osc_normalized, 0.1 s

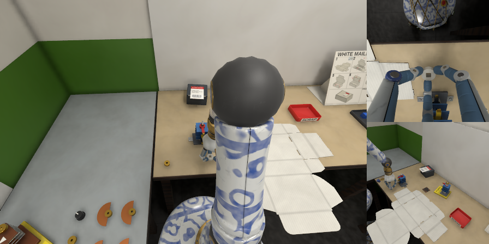R 373 -86 44, 0 0 -100, 67 74 0, 25, tips 0 -20 146, 19 11 146, -18 10 146. Base. Head -15 47. Camera 17 131 691, 66 -17 -73, -26 -97 0

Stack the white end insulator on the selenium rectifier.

[0.053, -0.001, 0.127, 0.000, 0.000, 0.000, 0.85, 0.000, 0.000, 0.000, 0.000, 0.000, 0.000, 0.000, 0.000, 0.000, 0.000, 0.000, 0.000, 0.000, 0.000]
